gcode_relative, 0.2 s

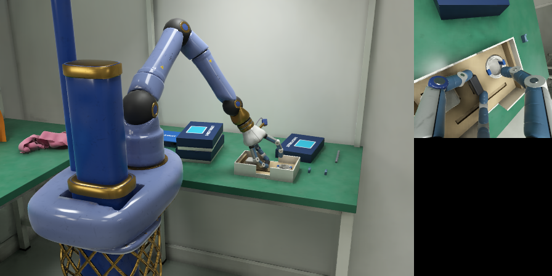R 447 -323 843, 15 -53 -83, -80 -56 21, 55, tips 0 -31 147, 38 22 146, -26 17 147. Base. Camera -1086 -644 1463, 89 33 -32, 35 -94 -1

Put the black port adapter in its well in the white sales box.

G91 G1 X1.2 Y1.7 Z-0.3 A-3.8 B2.0 C-0.2 S38.4
M100 (thumb) 0.0 3.1 -0.4
M100 (middle) 4.4 -3.2 -1.2
